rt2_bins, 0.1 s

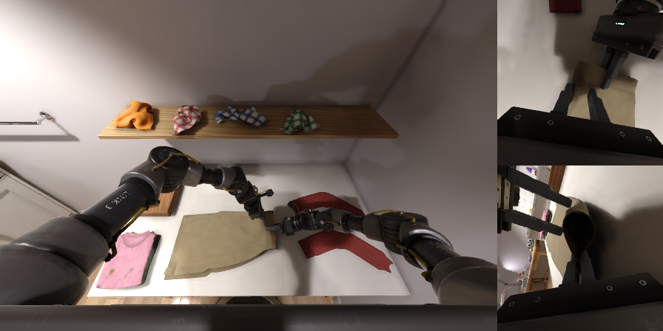R 435 -95 820, 0 90 -44, 58 -36 -73, 5. L 486 -63 866, 2 -37 -93, -100 -4 0, 30. Base. Head 0 48. Camera 129 0 1609, 67 0 -74, 0 -100 0

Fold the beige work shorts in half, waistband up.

0 128 128 128 128 128 128 255 128 128 128 128 128 128 185 128 128 128 128 128
